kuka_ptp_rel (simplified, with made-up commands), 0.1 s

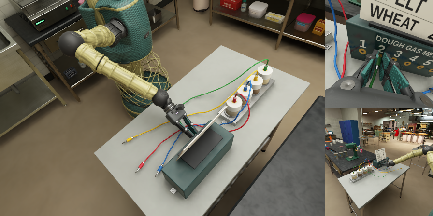R joints 147 50 4 100 23 26 115, 879 -615 71, 85 -25 -46, -27 -96 1, 14. Torso joints 479. Camera 1140 -1060 968, -41 45 -79, 85 51 -15

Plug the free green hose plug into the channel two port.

PTP_REL {A1 -0.15, A2 -0.08, A3 0.09, A4 -0.17, A5 0.05, A6 -0.08, A7 0.01}
GRIP(0.0)
